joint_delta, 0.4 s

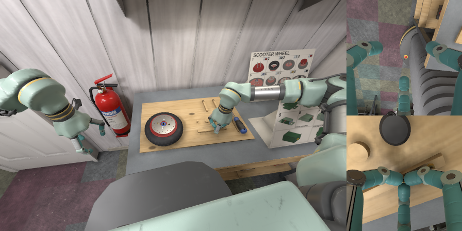R joints 94 61 -114 117 -123 84 7, 412 -323 20, 0 -1 -100, -90 -43 0, 5, tips 0 -11 132, 8 4 133, -10 5 132. L joints 98 54 -94 127 -120 108 -19, 393 240 149, 1 0 -100, 54 -84 0, 70, tips 0 43 147, 37 -21 147, -37 -21 147. Torso joints 390. Base. Head -13 49. Camera 101 -17 561, 63 -14 -76, -22 -98 0

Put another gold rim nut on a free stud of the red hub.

R541509508515519541479495t500503498i495498496m505497497 L500500500501500500500501i500500500m500500500 B500500500
